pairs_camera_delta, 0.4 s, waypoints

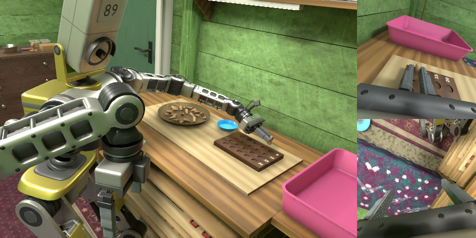R -102 166 523, -6 90 43, 23 -41 88, 110. L 376 81 1153, 61 64 -47, -73 22 -65, 15. Base. Camera 636, 6 -90 -43

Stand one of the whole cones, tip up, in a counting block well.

R: position x=+0 y=+0 z=+0 | L: position x=+13 y=+13 z=-8 rotation rx=+1.0 ry=+1.5 rz=-1.6 grip=-4
